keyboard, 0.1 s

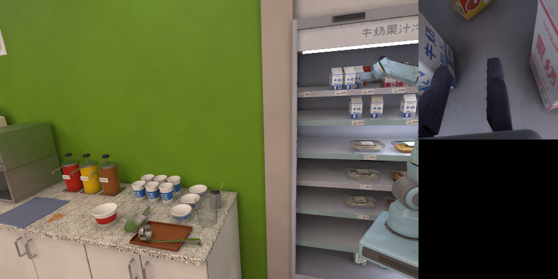R 920 113 1475, 30 34 89, 95 0 -32, 36. Base. Camera 777, -2 25 97, 100 8 0

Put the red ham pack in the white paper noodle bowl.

> a5 w2 z6
